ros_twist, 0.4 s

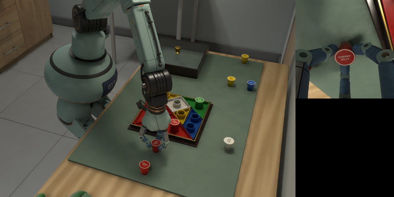R 394 -348 47, 0 0 -100, 86 51 0, 28, tips 0 -22 147, 20 11 146, -19 11 147. Base. Camera 675 -1141 857, -29 75 -59, 93 37 0

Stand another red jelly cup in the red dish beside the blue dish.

twist: {linear: {x: -0.028, y: 0.078, z: 0.064}, angular: {x: 0.00, y: 0.00, z: 0.00}}
gripper: {position: 0.013}
thumb: {thumb_x: 0.000, thumb_y: 0.003, thumb_z: -0.001}
index: {index_x: -0.003, index_y: 0.001, index_z: 0.001}
middle: {middle_x: 0.000, middle_y: 0.000, middle_z: 0.000}
cmd_vel: {linear: {x: 0.000, y: 0.000}, angular: {z: 0.000}}
